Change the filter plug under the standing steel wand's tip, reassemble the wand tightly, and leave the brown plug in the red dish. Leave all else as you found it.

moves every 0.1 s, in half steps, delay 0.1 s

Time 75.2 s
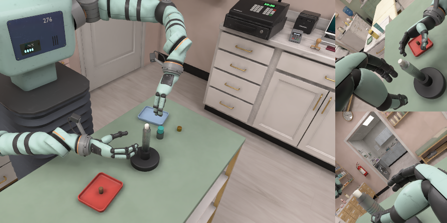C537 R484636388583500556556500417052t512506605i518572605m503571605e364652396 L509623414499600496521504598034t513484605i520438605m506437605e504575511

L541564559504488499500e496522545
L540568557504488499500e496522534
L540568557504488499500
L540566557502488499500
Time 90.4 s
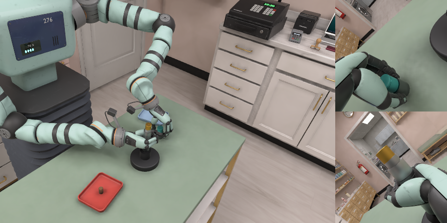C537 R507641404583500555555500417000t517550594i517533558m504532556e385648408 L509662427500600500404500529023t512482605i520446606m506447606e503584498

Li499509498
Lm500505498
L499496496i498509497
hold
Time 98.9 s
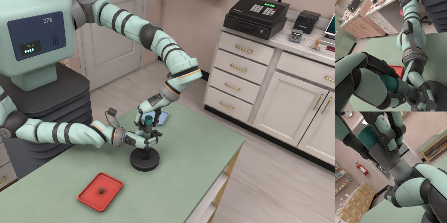C537 R507641404584500555555500416000t517551594i518533558m504532556e385648410 L497626396500600501586499552025t511482605i520444606m505444605e496586476

L499498503497392499500t501505500i500492500m500493500
L498496501497390499500t501503500i500494499
L497496499498390501500
L495496498498392501500t500499500
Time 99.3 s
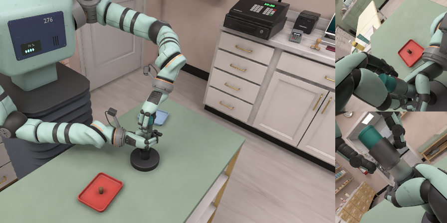C537 R507641404584500555555500416000t517551594i518533558m504532556e385648409 L497626396501600502521498598034t513485605i520438606m505438605e502584491

L495496498498392501500
L497496499497392499500
L497496499499392498500
L497496499499392498500
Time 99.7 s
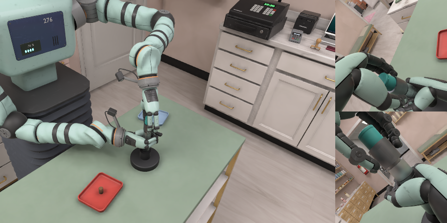C537 R507641404584500555555500416000t517551594i518533558m504532556e385648409 L497626396499600501443499582034t513484605i520437605m505437605e501576486

L497494499499390498500
L497496497501392497500e457454409
L496496500503392497500
L496494501501392497500
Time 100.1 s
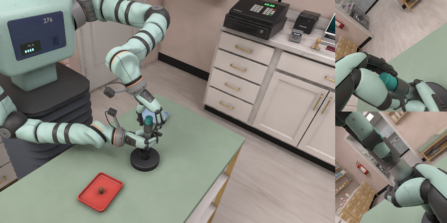C537 R507641404584500555555500416000t517551594i518533558m504532556e385648409 L497626396499600500401499514034t513484605i520437605m505437605e492567468

L496496500502402499500e434460421
L494500502504412500500e412436415
Re499500492 L496494501502432499500e411436428
L499486498499466496500
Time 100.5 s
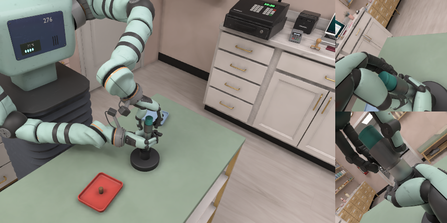C537 R507641404584500555555500416000t517551594i518533558m504532556e385648409 L497627396499600501416500446034t513484605i520437605m505437605e475555452

L499490498499490498500
hold
hold
L498498501500502500500t500494500i500505500m501505500
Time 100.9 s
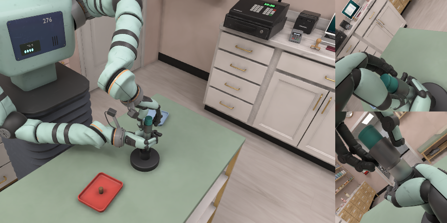C537 R507641404584500555555500416000t517551594i518533558m504532556e385648409 L497626396500600500422500438034t513484605i520437605m505437605e474554450

L496498500500504500500
L496498500t500495500i500505500m500505500
Lt500501500i500505500m500505500
Lt500501500i500505500m500505500
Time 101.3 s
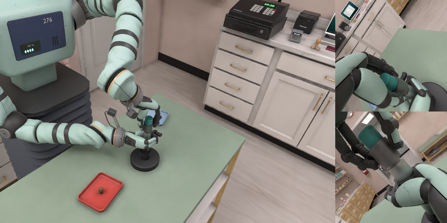C537 R507641404583500555555500417000t517551594i518533558m504532556e385648409 L497626396500600500420500439025t513479605i520442605m505442605e474554450

L498496501500502500500i500505500m500503500
Lt501491498i499502499m500502499
L498498501500506500500t501483496i499504498m500505497
L498498501500532500500t502478493i499507497m499508496
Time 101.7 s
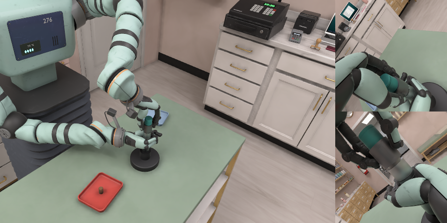C537 R507641404584500555555500416000t517551594i518533558m504532556e385648409 L497626396500600500420500441022t513479604i520445605m506444606e474554451

L498498501500562500500t501481494i499509497
L498496501500586500500m500509497
L498496501500602500500
L498498501498608501500
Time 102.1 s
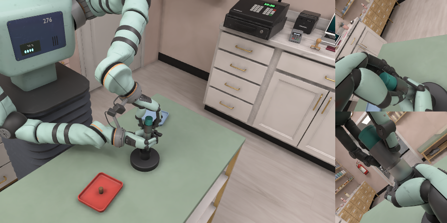C537 R507641404583500555555501417000t517551594i518533558m504532556e385648409 L497626395500600501401500488020t513477604i520444605m505444605e485552462

L498498501498608501500e564518589
L498496501500608500500
L497496499500608500500
L497498499499608503500
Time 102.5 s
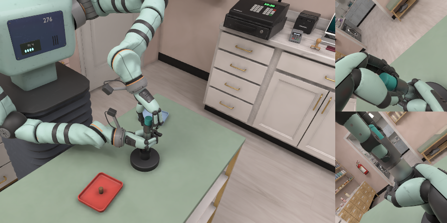C537 R507641404583500555555500417000t517551594i518533558m504532556e385648409 L497626395500600501424499565020t512477604i521444605m506444605e497557481

L498498501499608503500
L497498499498604501500
L499498498498600501500e515572520
L499496498499600503500
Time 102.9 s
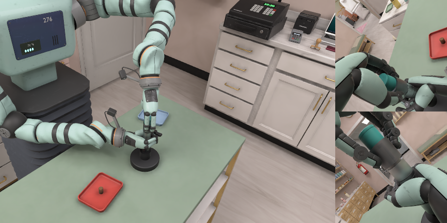C537 R507641404584500555555500416000t517551594i518533558m504532556e385648409 L497626396501600501493499600020t512477604i521445605m506444605e502568490

L497498499499604503500
L495498498499608503500
L493498499499608503500
L493496499500598500500
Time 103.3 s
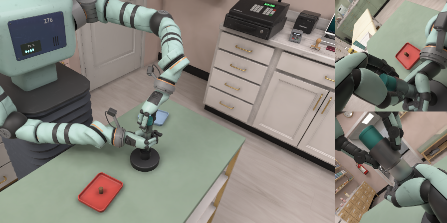C537 R507641404584500555555500416000t517551594i518533558m504532556e385648409 L497626396500600500567500575020t513477604i521445605m506444605e498581479

L493496499500582500500e449520406
L494496500502552499500
L494498502502520499500
hold
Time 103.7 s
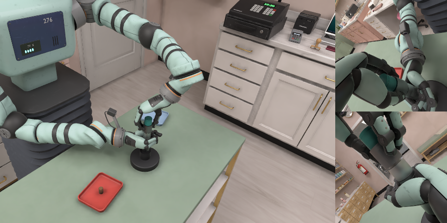C537 R507641404584500555555500416000t517551594i518533558m504532556e385648409 L497626395499600499594501533020t513478604i521445605m506445605e491583467

hold
L496496501501498497500t502484496i498507499m499508497
L496496500502492499500t501493499i499503500m500503499e501512502
L496496500500482500500t500501500i500499500m500499500e507520517
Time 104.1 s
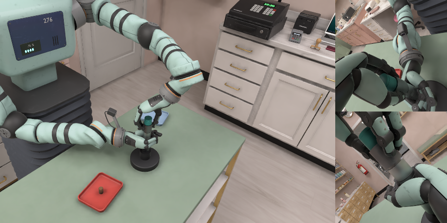C537 R507641404584500555555500416000t517551594i518533558m504532556e385648409 L497626395500600500594500534021t513478604i520445605m505445605e492584467

L498498501500466500500
L500498500502434499500t500501500i500498500m500498500
L500498500502406499500t501501500i500497500m500497500
L499496503498394501500t501503500i500495500m500495500
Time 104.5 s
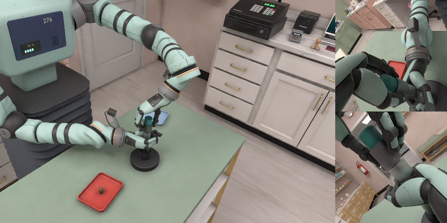C537 R507641404584500555555500416000t517551594i518533558m504532556e385648409 L497626395501600501574499567025t512481605i520443605m506443605e498587480

L496496501497392499500t501504500m500495500
L496498500498392501500t500503500i500497500
L497498499498392501500t500501500e509466522
L497498499500392500500
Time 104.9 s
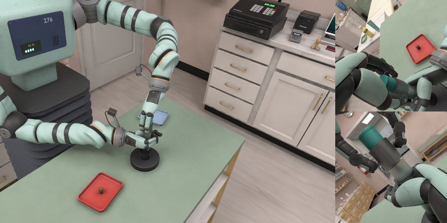C537 R507641404583500555555500417000t517551594i518533558m504532556e385648409 L497626396500600501501499600034t513484605i520438605m506438605e502581491

L497496499499392498500
L497496499499392498500
L499496498499390498500
L500496500501390497500
